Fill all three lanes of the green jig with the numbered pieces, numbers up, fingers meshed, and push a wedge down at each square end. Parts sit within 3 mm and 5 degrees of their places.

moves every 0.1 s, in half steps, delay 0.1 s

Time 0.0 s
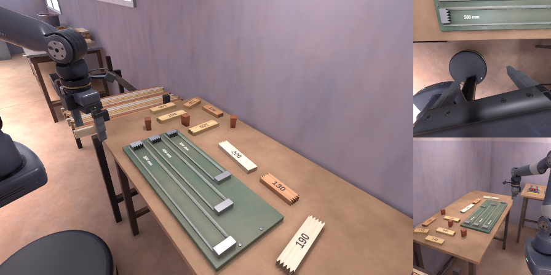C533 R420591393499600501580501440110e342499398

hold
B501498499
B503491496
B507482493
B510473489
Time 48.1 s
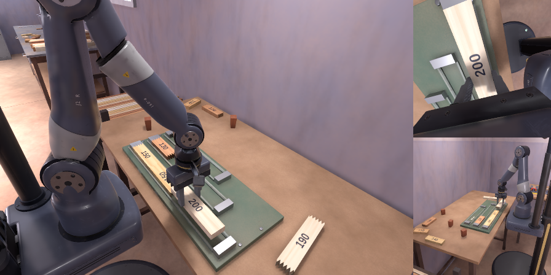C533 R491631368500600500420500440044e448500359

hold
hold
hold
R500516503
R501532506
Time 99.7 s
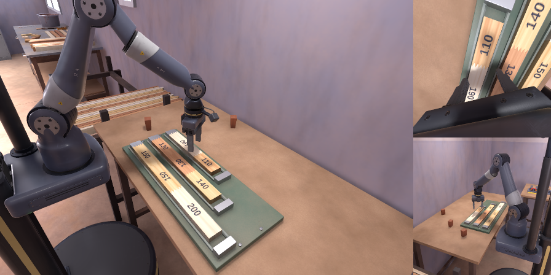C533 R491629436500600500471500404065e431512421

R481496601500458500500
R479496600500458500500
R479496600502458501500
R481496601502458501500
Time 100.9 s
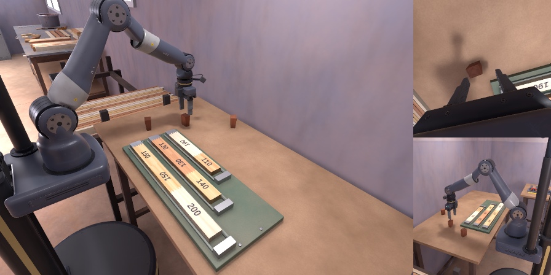C533 R477627501500600499562500421062e427519452

R495498519
hold
R500498497500500500500
hold
R500500497
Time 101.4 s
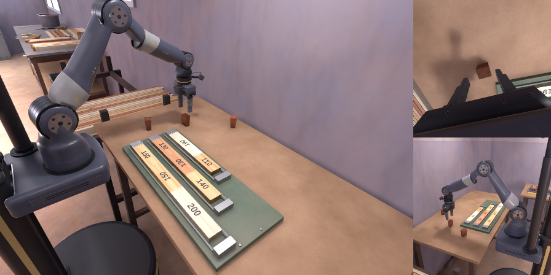C533 R477627505500600500567500425062e426521455

R498516493
R497532490500500500493
R499538492
R498538496500500500490
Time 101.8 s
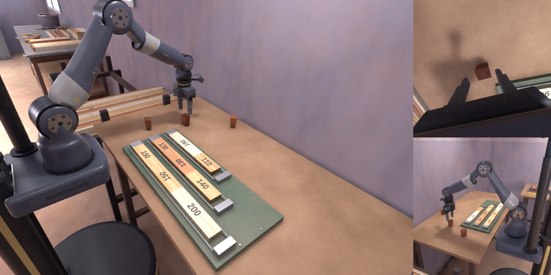C533 R476630504500600500567500425058e427522456

R498534499
R498528499
R500514497
R500502497
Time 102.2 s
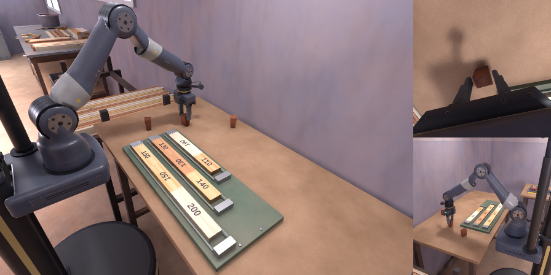C533 R476638504500600500567500425048e430525458

hold
R500498497500500500460
R498498499500500500460
R498498499500500500460
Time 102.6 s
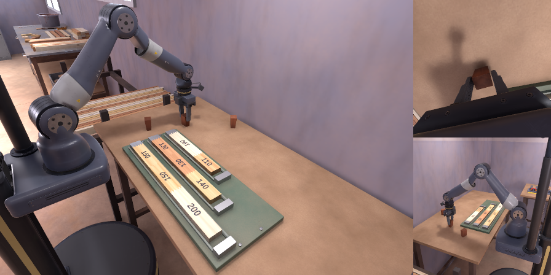C533 R476639504500600500567500425039e430526458

R498500499500500500464
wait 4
R500482497
R500462493
R505440476501506498500
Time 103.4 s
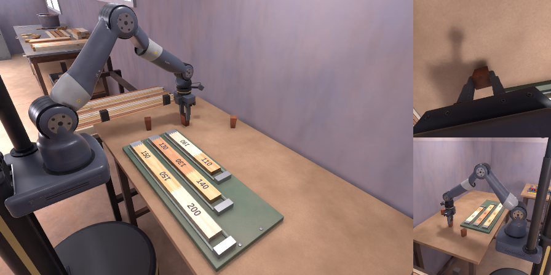C533 R476638504500600499567500425035e430525458

R510432457500516500500
R516440432500524500500
R522460414500530500500
R524476405500534500500
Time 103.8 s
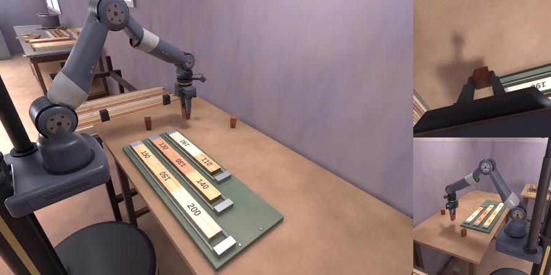C533 R479625495500600500558500419035e426517449

R525486401500536500500
R526492399500536500500
R527496398500536500500
R527500398500536500500
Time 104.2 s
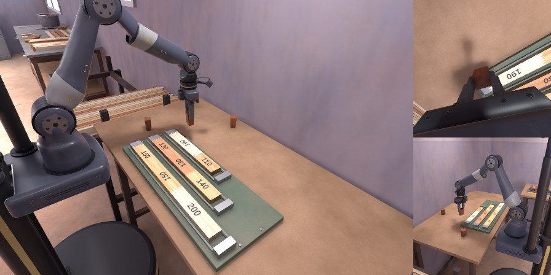C533 R485621474500600501534500406035e426513438

R526500397500538500500
R527498398497538500500
R526498399497536500500
R526498399500536500500
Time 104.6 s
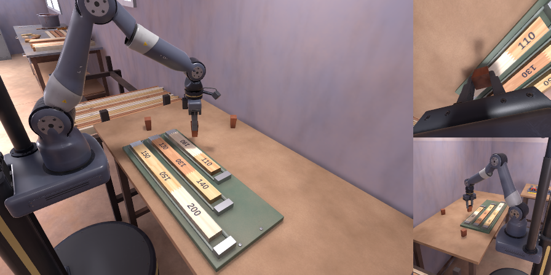C533 R491621452500600500506500400035e428511428

R525498398500536500500
R527498398498536499500
R527500398498536499500
R526500399500538500500
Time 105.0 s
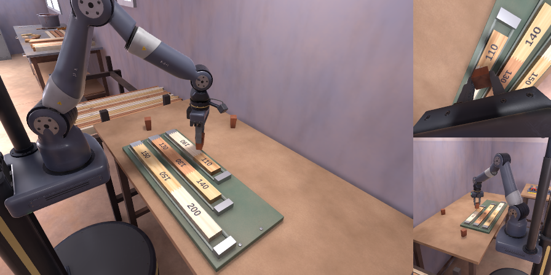C533 R497621429500600500478500402035e430511419

R525500401500538500500
R525498401498536499500
R526498399498536499500
R526502397498536499500
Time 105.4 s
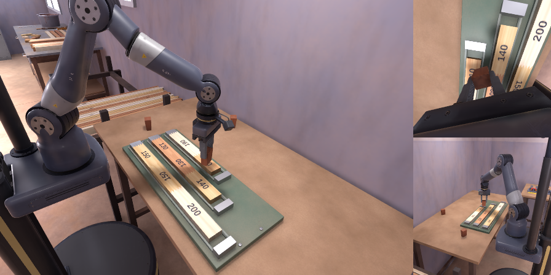C533 R504621407500600501451500413035e434513410

R525502398500536500500
R524506405500536500500
R522510411498532499500
R518514433498524499500
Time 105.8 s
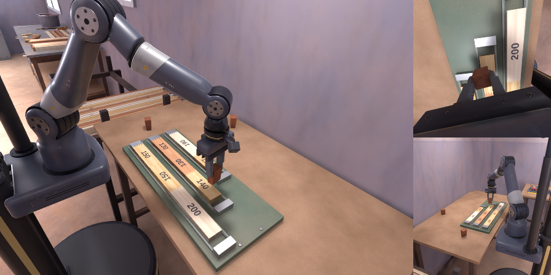C533 R510622385500600501429500430035e440518400

R510516460500514500500
R503510482500506500500
R500502497498502499500
hold
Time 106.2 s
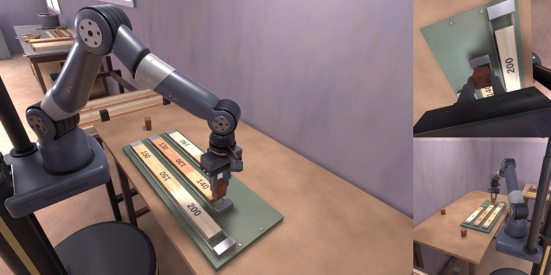C533 R513625375500600501421500439035e443522395

hold
R499510502
R499522504
R498526503
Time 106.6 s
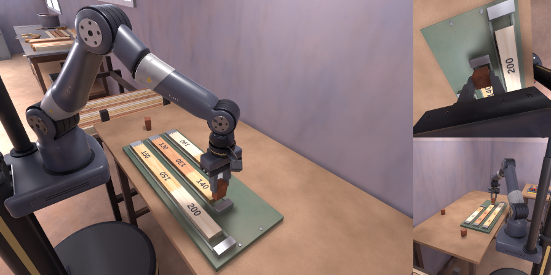C533 R513626375500600500420500439035e443522395

R499522502
R499520502
R497522500
R497524500
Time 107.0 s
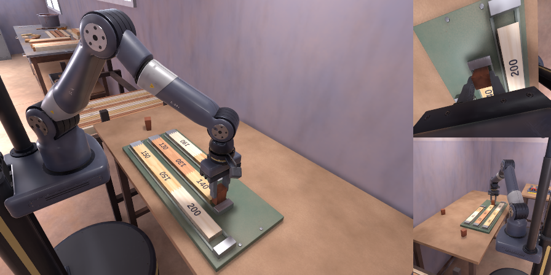C533 R513632376500600500420500439035e445524394

R500520500
hold
R500506500
hold
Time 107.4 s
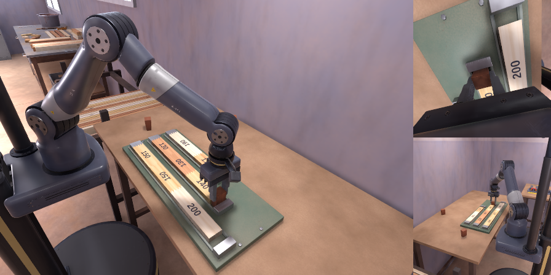C533 R512634375500600500420500439035e447526394

hold
R500506500500500500527
hold
hold
hold
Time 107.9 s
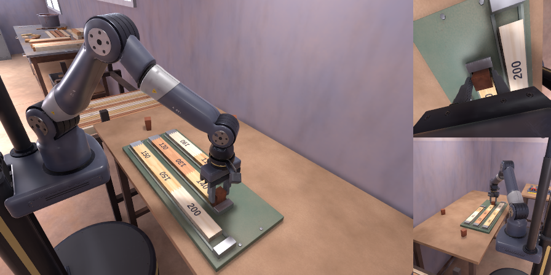C533 R513635375499600500420500439050e447526394

hold
hold
R497488500
R497470500
